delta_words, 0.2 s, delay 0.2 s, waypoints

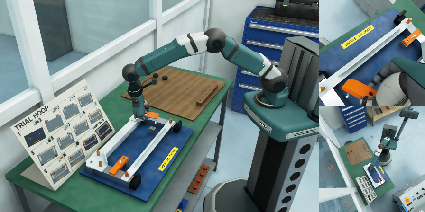R -54 787 1123, 30 76 58, -16 64 -75, 10, tips 16 29 124, 16 63 126, 7 45 63. Base. Camera 1746, 0 55 83, 100 -1 0

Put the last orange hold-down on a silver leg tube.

R right 14 up 1 away 17 tipnear 6 ccw 24 tipright 13 close 10t502527490i505472488m500500500 B500500500
